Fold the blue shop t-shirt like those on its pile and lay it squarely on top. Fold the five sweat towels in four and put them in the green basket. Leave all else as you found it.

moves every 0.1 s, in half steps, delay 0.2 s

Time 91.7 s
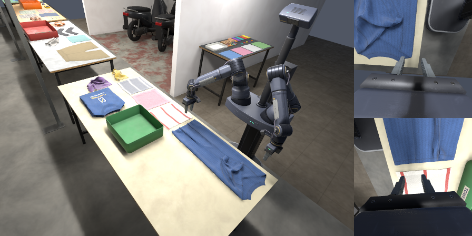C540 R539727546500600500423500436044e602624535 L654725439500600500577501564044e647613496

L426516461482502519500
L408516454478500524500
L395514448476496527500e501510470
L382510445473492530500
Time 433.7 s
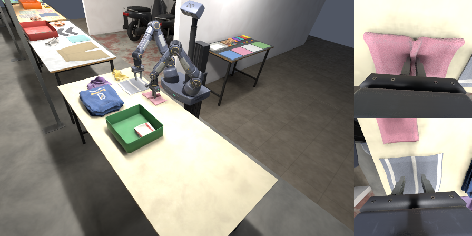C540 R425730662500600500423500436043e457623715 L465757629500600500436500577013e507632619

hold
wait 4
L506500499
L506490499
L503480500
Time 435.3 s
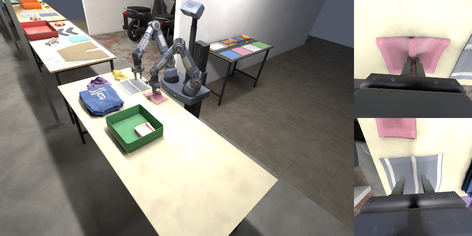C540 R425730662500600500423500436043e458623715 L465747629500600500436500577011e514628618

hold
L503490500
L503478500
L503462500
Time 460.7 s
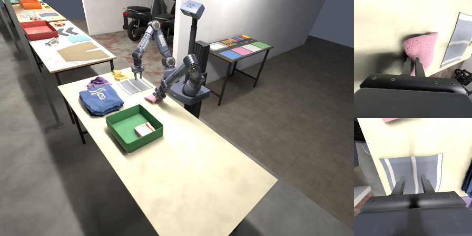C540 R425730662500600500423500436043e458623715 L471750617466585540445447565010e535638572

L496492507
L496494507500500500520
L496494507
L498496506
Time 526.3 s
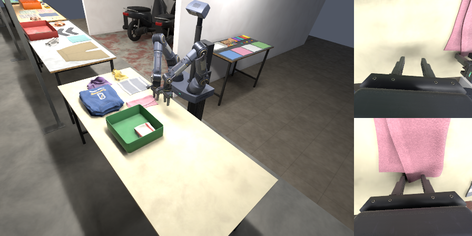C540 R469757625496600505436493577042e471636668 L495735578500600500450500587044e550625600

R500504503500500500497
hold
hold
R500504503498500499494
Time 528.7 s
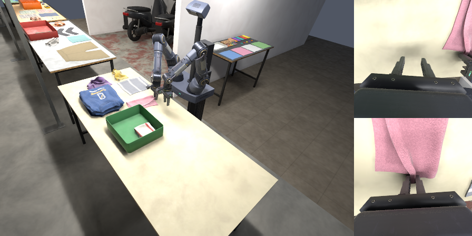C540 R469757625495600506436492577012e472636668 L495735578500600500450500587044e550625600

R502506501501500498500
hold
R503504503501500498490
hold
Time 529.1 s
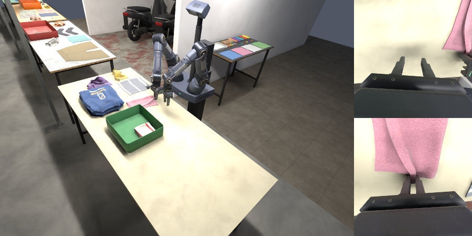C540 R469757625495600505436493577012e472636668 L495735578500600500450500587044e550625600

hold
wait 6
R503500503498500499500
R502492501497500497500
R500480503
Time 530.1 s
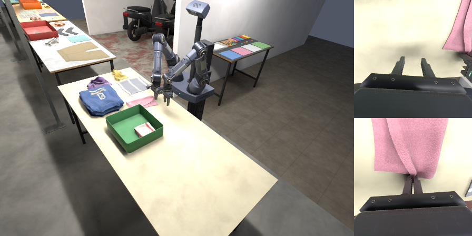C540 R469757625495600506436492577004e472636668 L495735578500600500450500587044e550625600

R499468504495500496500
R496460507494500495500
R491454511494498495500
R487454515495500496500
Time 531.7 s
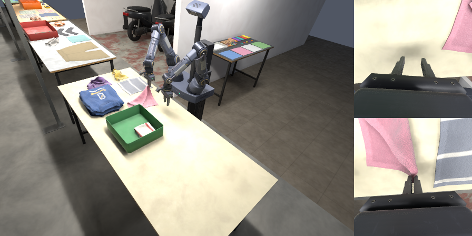C540 R453736641500600500436500577004e467625698 L495735578500600500450500587044e550625600

R476512526
R483510520
R491508514
L502498501
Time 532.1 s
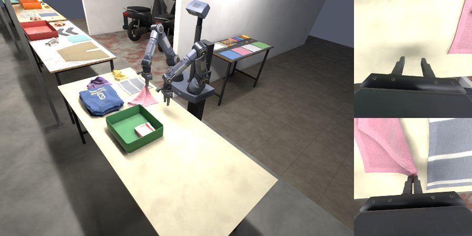C540 R447738647500600500436500577004e466625701 L495735578500600500450500587044e550625600

hold
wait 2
L498500506
R499500502 L493500515502498501500
R497500503 L484500526
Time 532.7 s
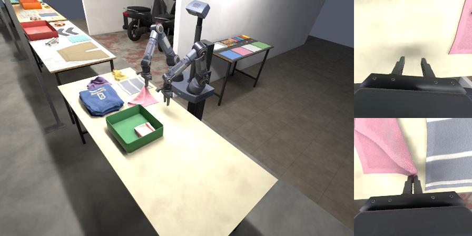C540 R445739649500600500436500577004e465625701 L495735578500600500450500587044e550625600

R498500506 L479502535502496501500
R496502507 L472504544503496503500
R496502507 L469506550503496503500
R496502507 L468510551503494503500
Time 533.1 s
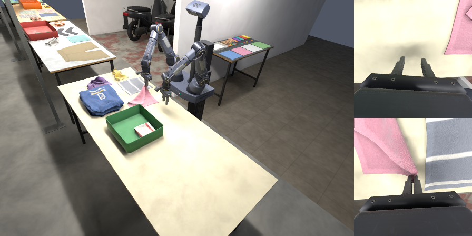C540 R445739649500600500436500577004e465626702 L492735583499600501449499586044e548625601

R495500506 L468512551503494503500
R495500506 L468514551505494504500
R495502506 L468514551505494504500
R496502507 L469516550
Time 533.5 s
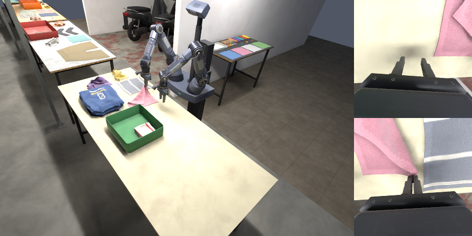C540 R444740651500600500436500577004e464626702 L485738593498600503445496584044e543626603

R496502507 L469518547502498501500
R496500507 L470524545
R498500506 L472526544
R498502506 L478528539
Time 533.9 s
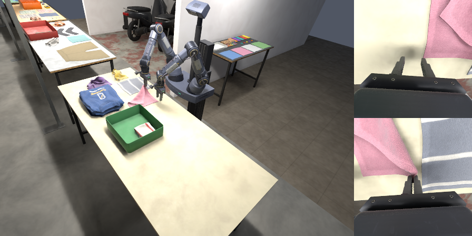C540 R442741652500600500436500577004e464626703 L477741603496600505443494582044e536628606

R497502503 L482524532
R499500502 L487518523
R499498502 L493512515
hold
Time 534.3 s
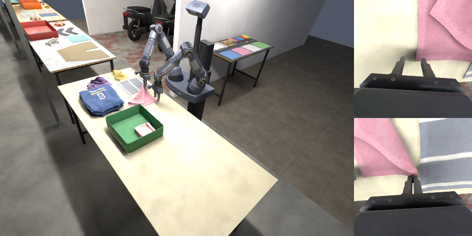C540 R441741653500600500436500577004e464626703 L472747612496600505443493582044e527631609

hold
hold
hold
hold
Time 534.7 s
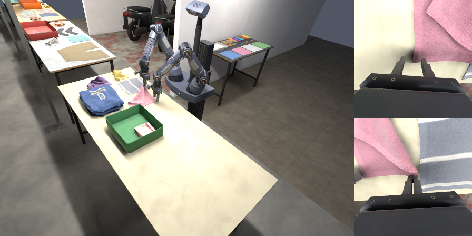C540 R441741653500600500436500577004e463626703 L471749613496600505443493582044e526632610

R503498500
L501498498
hold
R503500500
hold
L502500501
L502504501
L503510500
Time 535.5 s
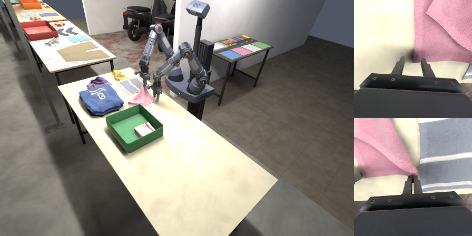C540 R441741653500600500436500577004e463626703 L471749613496600505443493582044e526632610

L503514500
L503516500
L502516501
L502516501
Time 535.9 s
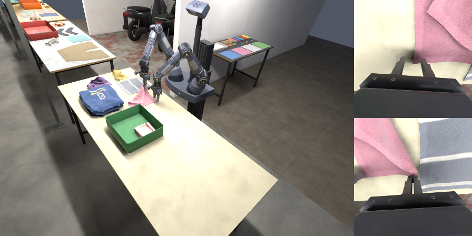C540 R441741653500600500436500577004e463626703 L471751613496600506443493582044e524633610

L502516501
L502516501
L502514501
L502512501
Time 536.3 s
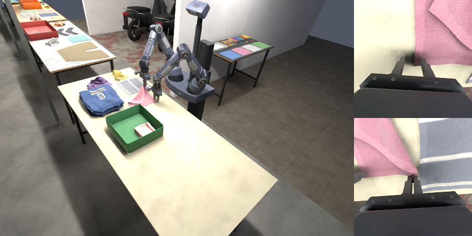C540 R441741653500600500436500577004e463626703 L471754613496600505443493582044e522635609

L500508500
L500508500
hold
hold
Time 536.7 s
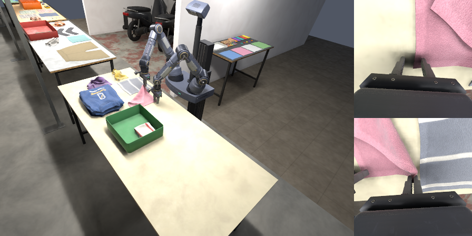C540 R441741653500600500436500577004e463626703 L471757613496600506443493582044e520636609

L502502501500500500496
hold
L502502501500500500493
hold
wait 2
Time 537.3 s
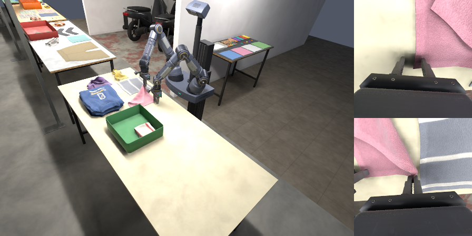C540 R441741653500600500436500577004e463626703 L471758613496600506443493582041e520636609

L503502500500500500496
hold
hold
L504502501498500499496
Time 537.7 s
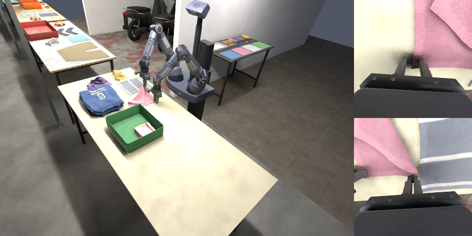C540 R441741653500600500436500577004e463626703 L470758613496600506443493582034e520636609

hold
hold
hold
L504502498500500500496
hold
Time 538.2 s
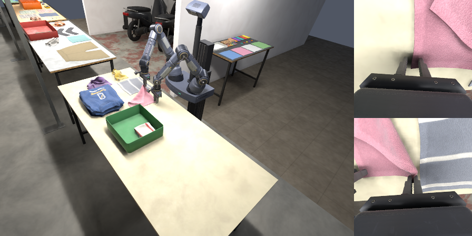C540 R441741653500600500436500577004e463626703 L470758613496600506443493582030e520636609

L504502501498500499496
L504502501
L504502501500500497496
hold
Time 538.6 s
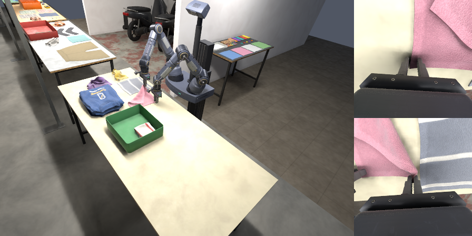C540 R441741653500600500436500577004e463626703 L470757613495600506443493582023e520636609

L503504500500500500495
hold
hold
hold
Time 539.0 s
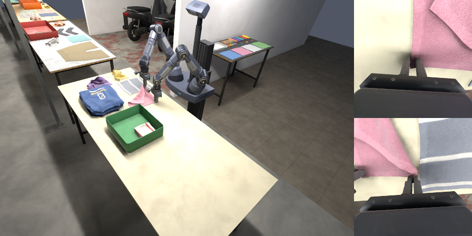C540 R441741653500600500436500577004e463626703 L470758613496600506443493582016e520636609

L503502500498500499494
hold
hold
hold
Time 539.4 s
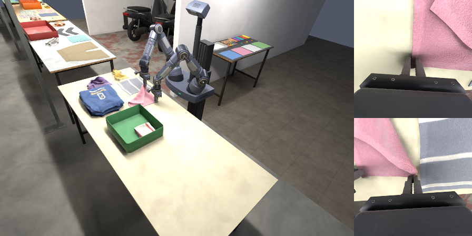C540 R441741653500600500436500577004e463626703 L470757613496600506443493582012e520636609

L504504501500500500497
L504504501500500500497
L503504503500500500495
hold
hold
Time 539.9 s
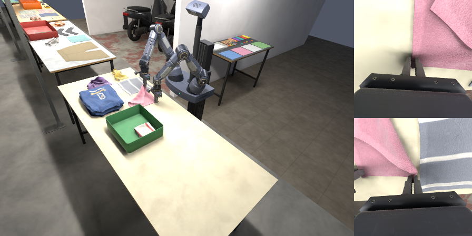C540 R441741653500600500436500577004e463626703 L470757613496600505443493582009e520636609

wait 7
R503494497 L504498498
R501486493 L505488497
R499476486 L508474491498498499500
R498470480 L509460486497496497500
R498462475e499500504 L510448482497496497500
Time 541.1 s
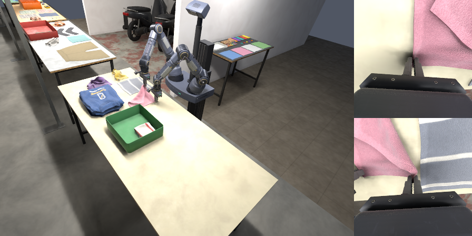C540 R441741653500600500436500577004e464626703 L471757613496600505443493582006e521635609

R497456472 L508438478497494497500
R492454472 L506436477497494497500
R490454474 L505438478497496497500
R486454476 L503438477497496497500
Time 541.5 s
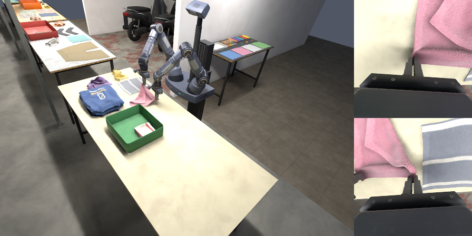C540 R440733647500600500436500577004e464625704 L472746609497600503440496580004e528631610

R487454479 L501438477497494497500
R487454479 L499440479497496497500
R485454480 L495438478497496497500
R482454480 L492440478
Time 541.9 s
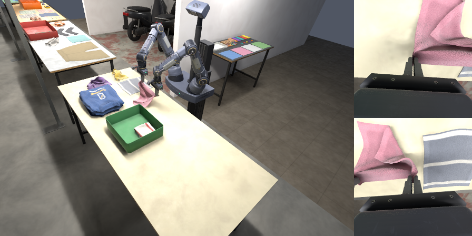C540 R437723642500600500436500577004e465625704 L473733604499600501437498578004e535626610

R482454480 L488440477
R482454480 L486442476
R482454480 L483442473
R481454482 L482442472
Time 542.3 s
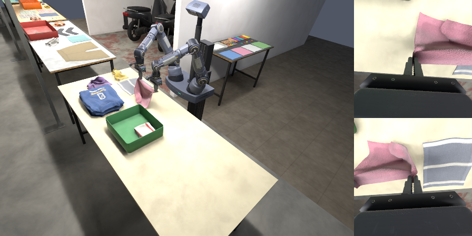C540 R434713637500600500436500577004e466625703 L471720599500600500436500577004e539625610

R481454482 L480444473
R481454479 L479446472
R479456478 L479448472
R477456478497500503500 L477446471499500502500
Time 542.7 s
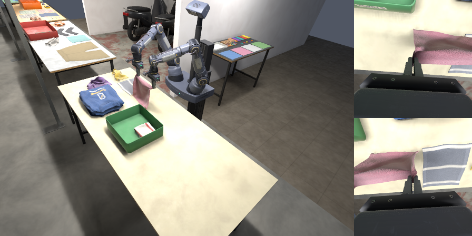C540 R430705634500600500436500577004e465626700 L467709594500600500436500577004e539625610

R477456478496500505500 L475446471497500503500
R477458478494500508500 L475448471495500506500
R477458478494500508500 L473450470494500508500
R477462478494500508500 L475454471491500508500
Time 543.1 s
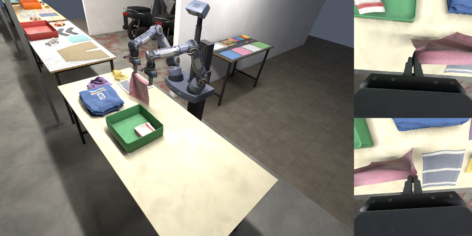C540 R425694628499600499436500577004e464627697 L461696587499600500436500577004e537626609

R480468481495500506500 L476462475492500506500
R485476487496500505500 L483470483495500506500
R491484492497500503500 L489482488
L497492495
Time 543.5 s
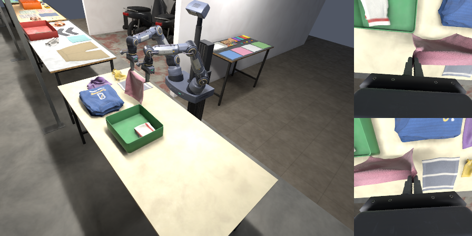C540 R419687623494600494436500577004e463628694 L455687581494600495436500577004e534628608

hold
hold
hold
R502498501
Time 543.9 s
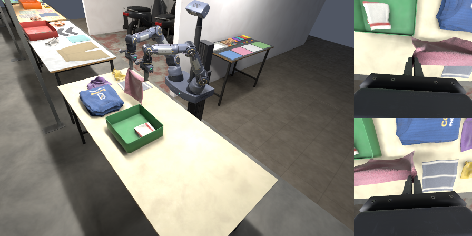C540 R418685622493600493436500576004e463628693 L453685579492600494436500577004e533629608

hold
hold
hold
R502504501 L503504500
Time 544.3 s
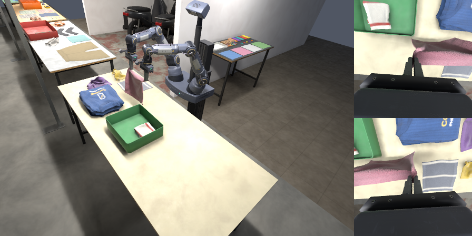C540 R418685622493600493436500576004e463628693 L454685579492600494436500577005e533628608

R503512503 L504512501
R503524503 L504524501
R505534504501500498500 L503534503501500498500
R506544505504500495500 L506544505503500497500
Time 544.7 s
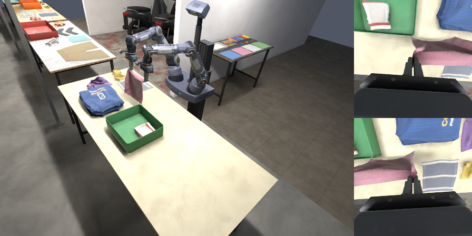C540 R418686622493600493436500576004e463628693 L454686580492600494436500577005e533628608

R509548508504500495500 L512548507504500495500
R522542518504500495500 L523542516504500495500
R534532528504502495500 L534532525504500495500
R539528532 L539526532503500497500
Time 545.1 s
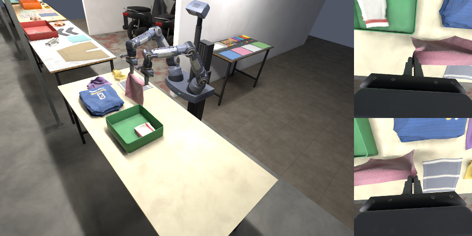C540 R419695623495600496435500576004e462629693 L455695580494600496436500577004e533629607

R537528531501500498500 L538528529501500496500
R534532528 L535534526
R532534527501500498500 L532536527
R531536525 L532536527
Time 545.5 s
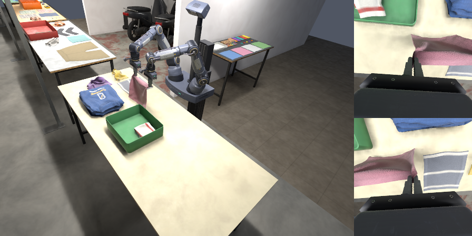C540 R426702628497600497436500577004e464627698 L462702586497600498436500577004e537626608

R531536525501500498500 L532536524
R531538525 L531536523501500498500
R529538524 L531538523
R529538524 L531538523
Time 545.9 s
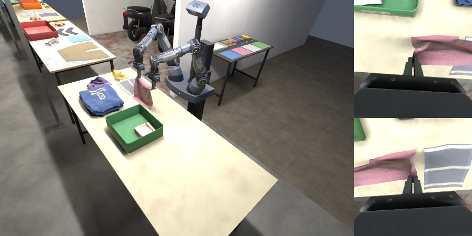C540 R432709633498600498436500577004e466625702 L467709591498600498436500577004e541624609

R529538524 L531538523
R529540524501500498500 L529540524
R529538524 L529540524501500498500
R529538524 L531540523
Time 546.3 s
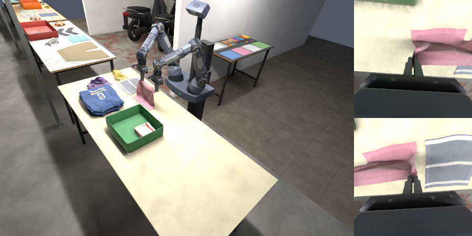C540 R438718638499600498436500577004e467624704 L473717596498600498436500577005e543623610

R528538523 L531538523
R529540524 L531538523
R529540524 L529538521
R529538524501500498500 L531540523
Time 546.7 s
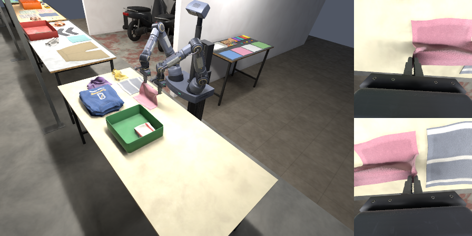C540 R444727644499600499436500577004e467624705 L480727601499600499436500577005e544623610

R529538524 L529540524501500498500
R529540524 L529540524
R528540523 L529538524
R529538524 L531538523
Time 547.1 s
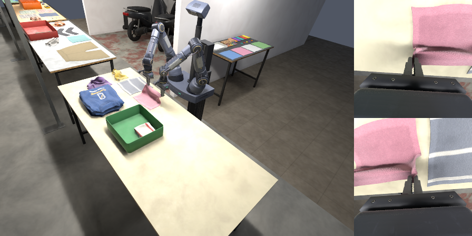C540 R450736649500600500436500577004e467624704 L486736606499600499436500577005e543623611

R531538525 L531538523
R531538525 L532540524
R529536524 L531538523
R528534523 L526534522
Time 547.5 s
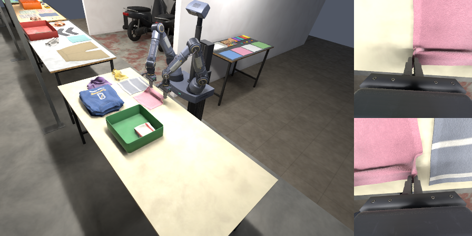C540 R456744654500600499436500577004e467624702 L492744611500600500436500577005e540624612

R523528519 L523528519
R517520514 L520520514
R514512509 L514512509
R506506505
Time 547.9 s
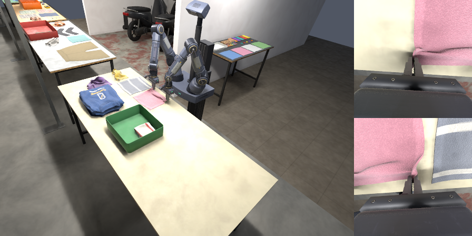C540 R461751658500600500436500577004e466625698 L496751615500600500436500577004e536625614

hold
hold
R502498501 L502500501
R502498501500500500510 L503500500500500500510
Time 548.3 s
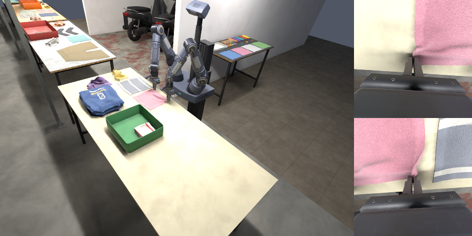C540 R463754659500600500436500577004e466626696 L498754617500600500436500577005e535625615

R499498504 L505500497
R495498506500500500520 L508498494500500500520
R494500511 L509498492
R493500512502500501530 L510500490498498499529
R494498511 L509500492
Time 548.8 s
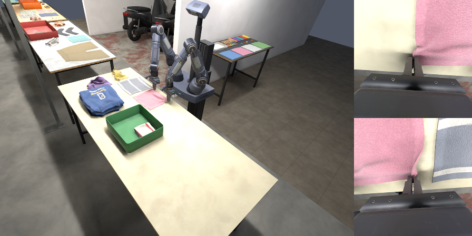C540 R462754660500600499436501577004e466626697 L499754616499600500436500577005e535625614

R495498509 L508500494500500500500
L504498495
L503498497
hold
